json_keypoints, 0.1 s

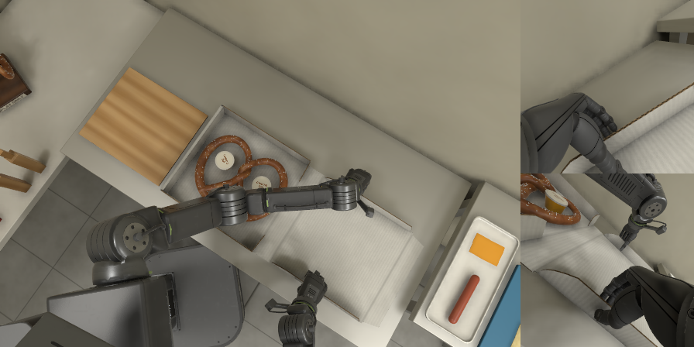R 454 44 37, 3 4 -100, 67 74 5, 14, tips 13 23 105, 18 50 106, 3 50 105, -11 49 102, -23 50 92. L 666 278 23, 13 -21 -97, -67 -74 6, 42, tips 6 15 101, 19 -40 103, 4 -38 102, -9 -37 99, -20 -41 89. Base. Camera 335 149 1153, 4 20 -98, 99 -17 0
{"right": {"points": [450.2, 38.9, 157.0, 442.4, 31.3, 36.2, 465.6, 56.7, 38.1], "thumb": [12.8, 23.2, 104.5], "index": [17.7, 50.2, 105.5], "middle": [2.9, 50.3, 105.3], "ring": [-10.8, 48.8, 102.5], "little": [-22.9, 50.4, 92.1]}, "left": {"points": [650.2, 302.4, 139.7, 645.6, 254.9, 25.3, 687.2, 300.3, 21.4], "thumb": [6.0, 15.1, 100.6], "index": [18.8, -40.0, 103.3], "middle": [4.0, -38.2, 102.0], "ring": [-8.9, -36.9, 98.5], "little": [-19.9, -41.2, 89.4]}, "base": [0.0, 0.0, 0.000]}

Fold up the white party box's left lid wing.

{"right": {"points": [445.1, 34.5, 157.3, 439.0, 28.8, 36.7, 459.1, 50.2, 38.3], "thumb": [13.2, 23.7, 104.8], "index": [17.7, 44.1, 105.6], "middle": [2.9, 45.4, 105.3], "ring": [-10.8, 42.9, 102.5], "little": [-23.0, 44.4, 92.2]}, "left": {"points": [654.4, 290.7, 176.0, 646.0, 244.7, 61.3, 689.8, 288.1, 57.3], "thumb": [6.1, 15.4, 101.1], "index": [18.8, -40.1, 103.3], "middle": [4.0, -38.5, 102.1], "ring": [-9.1, -37.5, 97.8], "little": [-19.9, -41.7, 90.1]}, "base": [0.0, 0.1, 0.000]}
